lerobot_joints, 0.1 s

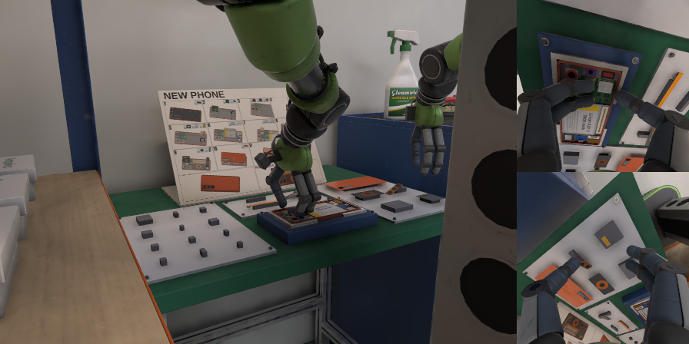R joints 13 -32 109 -17 -40 -153, 297 -292 86, 0 0 -100, -86 50 0, 66, tips 0 -42 145, 12 41 147, -12 41 147. L joints -48 -17 89 -44 -52 -104, 317 54 25, 4 0 -100, 99 11 4, 26, tips 0 24 129, 12 -19 131, -12 -19 130. Torso joints 824. Base. Camera -282 428 271, 87 -44 -23, -46 -89 -2
{"right_j1.pos": 13.0, "right_j2.pos": -31.9, "right_j3.pos": 109.1, "right_j4.pos": -17.1, "right_j5.pos": -39.7, "right_j6.pos": -153.3, "right_grip.pos": 52, "right_thumb_x.pos": 0.0, "right_thumb_y.pos": -42.0, "right_thumb_z.pos": 145.3, "right_index_x.pos": 11.5, "right_index_y.pos": 41.5, "right_index_z.pos": 147.0, "right_middle_x.pos": -11.5, "right_middle_y.pos": 40.7, "right_middle_z.pos": 147.0, "left_j1.pos": -48.2, "left_j2.pos": -17.4, "left_j3.pos": 88.5, "left_j4.pos": -44.0, "left_j5.pos": -52.4, "left_j6.pos": -103.6, "left_grip.pos": 21, "left_thumb_x.pos": 0.0, "left_thumb_y.pos": 24.5, "left_thumb_z.pos": 129.2, "left_index_x.pos": 11.5, "left_index_y.pos": -19.0, "left_index_z.pos": 130.6, "left_middle_x.pos": -11.5, "left_middle_y.pos": -18.6, "left_middle_z.pos": 130.5, "t1.pos": 824.1, "forward.pos": 0.0, "left.pos": 0.0, "turn_left.pos": 0.0}

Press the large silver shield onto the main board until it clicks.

{"right_j1.pos": 13.0, "right_j2.pos": -31.9, "right_j3.pos": 109.1, "right_j4.pos": -17.1, "right_j5.pos": -39.7, "right_j6.pos": -153.3, "right_grip.pos": 52, "right_thumb_x.pos": 0.0, "right_thumb_y.pos": -42.3, "right_thumb_z.pos": 145.3, "right_index_x.pos": 11.5, "right_index_y.pos": 41.6, "right_index_z.pos": 147.0, "right_middle_x.pos": -11.5, "right_middle_y.pos": 41.0, "right_middle_z.pos": 147.0, "left_j1.pos": -48.3, "left_j2.pos": -17.6, "left_j3.pos": 89.2, "left_j4.pos": -43.7, "left_j5.pos": -52.8, "left_j6.pos": -103.9, "left_grip.pos": 19, "left_thumb_x.pos": 0.0, "left_thumb_y.pos": 20.4, "left_thumb_z.pos": 129.2, "left_index_x.pos": 11.5, "left_index_y.pos": -19.1, "left_index_z.pos": 130.5, "left_middle_x.pos": -11.5, "left_middle_y.pos": -19.3, "left_middle_z.pos": 130.4, "t1.pos": 824.2, "forward.pos": 0.0, "left.pos": 0.0, "turn_left.pos": 0.0}
